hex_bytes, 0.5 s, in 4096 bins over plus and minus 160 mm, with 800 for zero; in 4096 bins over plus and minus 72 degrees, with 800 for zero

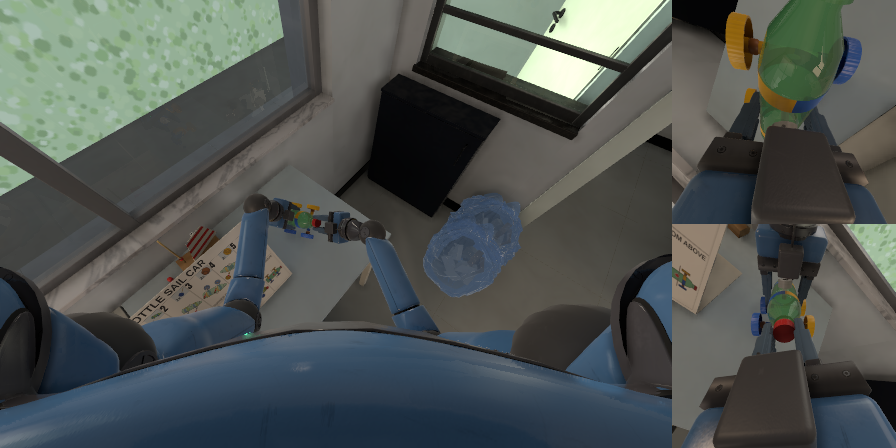R -61 744 408, -73 53 44, 4 -60 80, 30. L -160 814 468, 31 89 34, -24 41 -88, 61. Base. Camera 941, 0 88 48, 100 0 0

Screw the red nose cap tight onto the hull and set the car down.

7F7802800802804D3BB9C800800800800800800603800800800
